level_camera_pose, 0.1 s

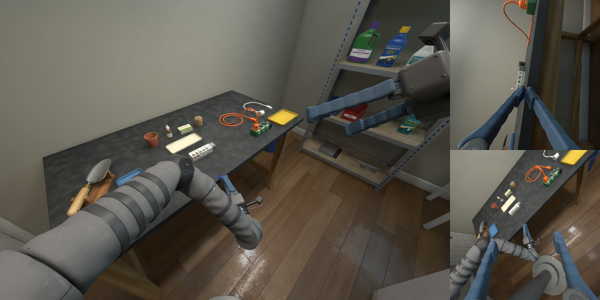R 237 181 302, -46 73 50, 89 41 22, 124. L -2 574 462, -34 0 94, 0 100 0, 1. Camera 1435, 0 65 76, 100 0 0
R559545326454573550589541522124 L500643366466500594500600500001

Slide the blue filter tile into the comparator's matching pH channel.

L500643366466500594500600500000
